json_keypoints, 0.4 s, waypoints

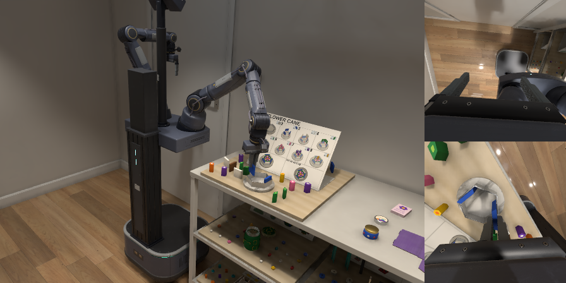R -29 -639 133, 9 15 -99, -85 52 0, 9. L 269 267 400, 0 0 -100, 0 -100 0, 110. Base. Camera -1210 -1404 776, 71 61 -36, 66 -75 4
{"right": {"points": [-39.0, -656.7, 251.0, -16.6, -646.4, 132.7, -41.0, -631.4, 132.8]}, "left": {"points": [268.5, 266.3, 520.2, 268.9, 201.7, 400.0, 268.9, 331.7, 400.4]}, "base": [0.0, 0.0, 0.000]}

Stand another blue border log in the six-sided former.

{"right": {"points": [-37.8, -655.3, 241.0, -16.4, -643.5, 122.8, -38.7, -630.3, 122.9]}, "left": {"points": [268.8, 266.2, 520.3, 269.0, 201.5, 400.2, 269.1, 331.5, 400.4]}, "base": [0.2, -0.1, 0.000]}
